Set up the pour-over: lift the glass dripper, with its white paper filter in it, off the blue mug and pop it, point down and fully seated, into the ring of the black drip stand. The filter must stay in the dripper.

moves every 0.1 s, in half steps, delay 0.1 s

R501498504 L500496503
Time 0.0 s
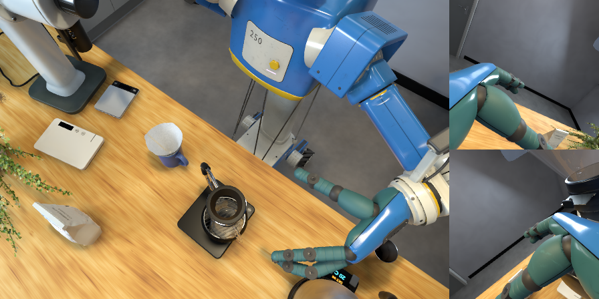C566 R435575369510537408401504491096t515488623i521606624m504606625e419612466 L523598270410529532532493595096t515512623i521394624m504394625e616652300

B496500500
L503498503 B485500500
L505496506 B471500500
R512492514 B458500500
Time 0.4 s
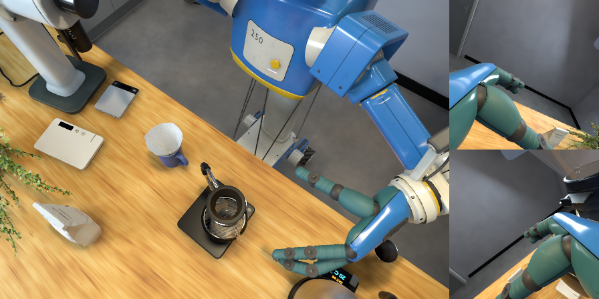C566 R437576371510538408401505491096t515488623i521606624m504606625e421612468 L525599272410530533532492594096t515512623i521394624m504394625e618652302

B448500500
B441500499
B439500499
B441500500
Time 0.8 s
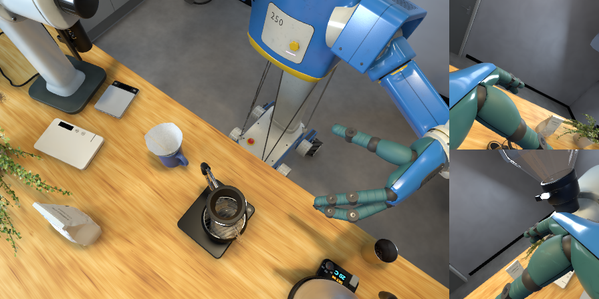C566 R454575390510537408400504491096t515488623i521606624m504606625e435612484 L542597291410529533532493594096t515512623i521394624m504394625e632652318

B447500500
B458500500
B469500500
B483500500
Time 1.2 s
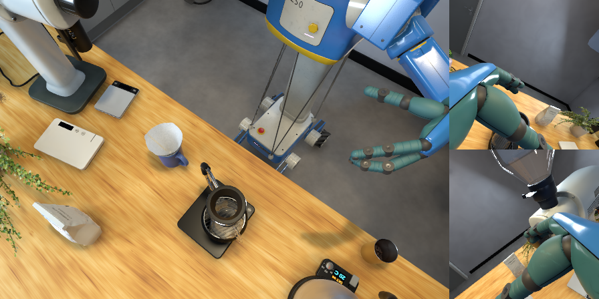C566 R468575406510537408400504491096t515488623i521606624m504606625e450612500 L556597307410529532532493595096t515512623i521394624m504394625e646652334

hold
hold
hold
hold
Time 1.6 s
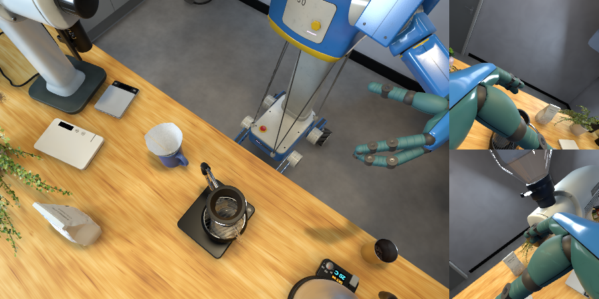C566 R469576406510538408400505491096t515488623i521606624m504606625e453612504 L557598307410530533532492595096t515512623i521394624m504394625e649652338

hold
hold
hold
hold
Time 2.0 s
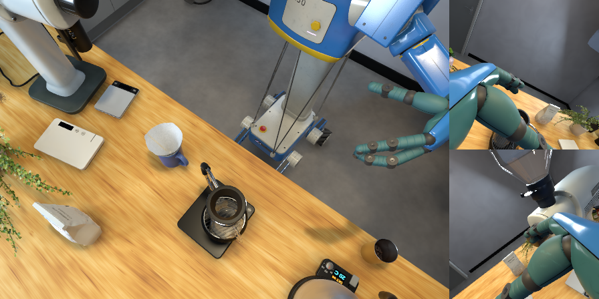C566 R470575407510537408400504491096t515488623i521606624m504606625e453612504 L557598308410529533532493594096t515512623i521394624m504394625e649652338

hold
Lt500501499i500498499
Lt500508497i500491496m500495498
Lt499515492i500485491m500486492
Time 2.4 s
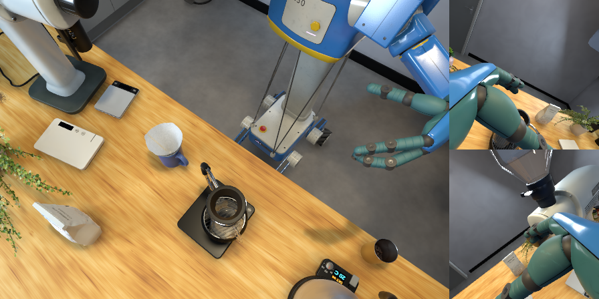C566 R469575407510538408400505491096t515488623i521606624m504606625e453612504 L557598307410529533532493594096t515512623i521394624m504394625e649652338

Lt500520488i500478485m500483489
Lt501517487m500485488
Lt500511490i500490491m500491492
Li500495495m500492493
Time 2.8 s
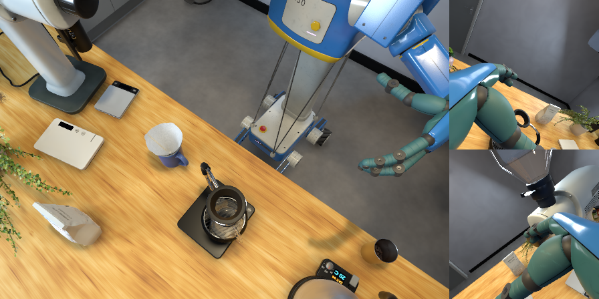C566 R469575407510538408400504491096t515488623i521606624m504606625e453612504 L557598308410529533532493594096t516534610i521373610m504376613e649652338

hold
Lt500499500i500501500m500499499
L494504508500498500500t500491507i500512509m500511509
L483518514499496498500t500490508i500503502m500501500
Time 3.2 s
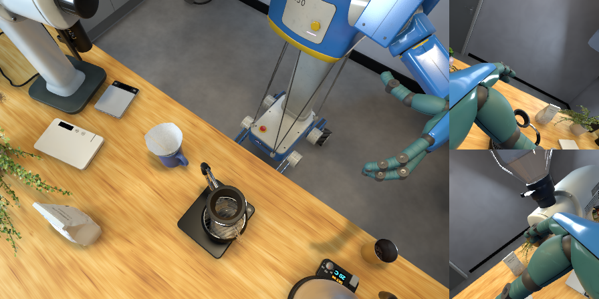C566 R469575407510538408400504491096t515488623i521606624m504606625e453612504 L557598308410529533532493595096t515536607i521372608m504371609e649652338

L464538526499494496500t500491506i500506503m500503501
L446554536498490494500t500499501i500503503m500505504
L433568542496486493500i500502503m500503504
L428576546498486491500t500501500i500501502m500503504
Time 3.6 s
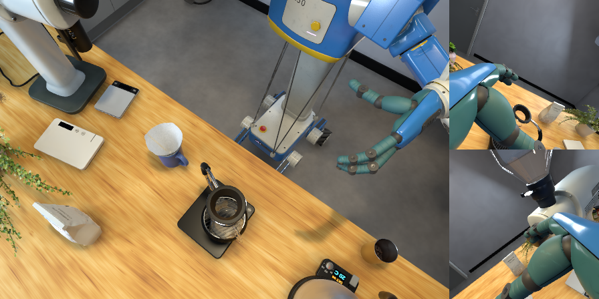C566 R469575407510538408400504491096t515488623i521606624m504606625e453612504 L548607312409533527526493596096t515527614i521379614m504378615e650654338

L427576547498486491500t500499501i500503503m500503503
L424578547497486490500t500497501i500503502
L424578547495484491500t500497502m500502501
L424580547498484491500t500488505i500510504m500506501
